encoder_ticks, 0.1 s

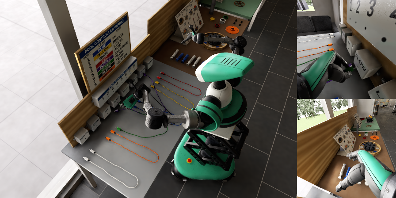R joints 150 86 -112 133 -128 103 -42, 495 -399 263, 70 1 -71, 0 -100 0, 96, tips 15 -12 123, 21 106 124, 4 106 125, -13 107 122, -28 104 102. L joints 122 42 -121 101 -128 87 -14, 643 276 68, 60 0 -80, 0 -100 0, 3, tips 15 -34 124, 16 -59 125, 7 -45 64, -10 -43 57, -21 -41 52. Torso joints 160. Base. Camera -14 975 1353, 32 -52 -79, -85 -53 0
3759,3031,770,3556,589,3217,1575,96,15,-12,123,21,106,124,4,106,125,-13,107,122,-28,104,102,3433,2531,668,3193,590,3038,1885,3,15,-34,124,16,-59,125,7,-45,64,-10,-43,57,-21,-41,52,160,0,0,2048

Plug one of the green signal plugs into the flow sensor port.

3759,3031,770,3556,589,3217,1575,96,15,-12,123,21,106,124,4,106,125,-13,107,122,-28,104,102,3430,2526,671,3179,593,3033,1878,0,16,-41,122,17,-52,123,7,-45,64,-10,-43,56,-21,-42,51,160,0,0,2048
